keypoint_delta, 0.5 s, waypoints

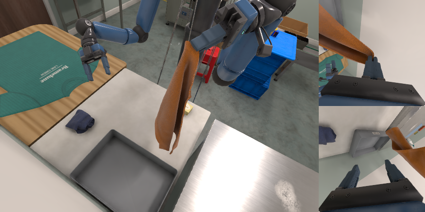R -206 516 530, 36 48 -80, 90 -41 16, 74. L 110 204 330, -83 33 -45, -14 -90 -40, 3. Base. Camera 800, 9 80 59, 99 -11 0

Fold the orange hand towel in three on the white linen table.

R520497506533452473527480523 L469508465470498603474490597 B500500500
